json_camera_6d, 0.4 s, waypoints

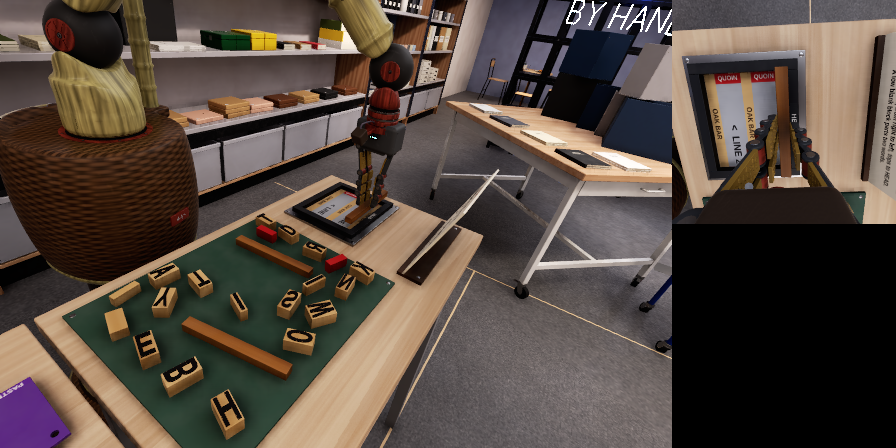R 77 -63 781, -9 82 56, 81 39 -43, 17. Base. Camera 411, 12 -84 -53
{"arm": {"position": [0.077, -0.063, 0.781], "rotation": [0.573, -0.418, 0.705, 0.814, 0.389, -0.432], "gripper": 0.017}, "base": [0.000, 0.000, 0.000]}

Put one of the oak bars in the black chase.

{"arm": {"position": [0.075, -0.054, 0.788], "rotation": [0.573, -0.417, 0.705, 0.815, 0.382, -0.436], "gripper": 0.014}, "base": [0.000, 0.000, 0.000]}
